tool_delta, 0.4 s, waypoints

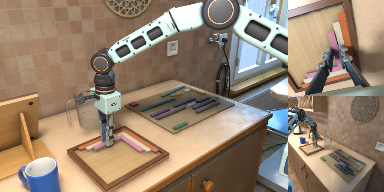R -136 469 736, -4 100 3, -65 -5 75, 17. Base. Camera 513, -1 39 92, 100 1 0

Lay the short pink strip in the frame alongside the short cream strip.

R498501500500500501515 B500500500
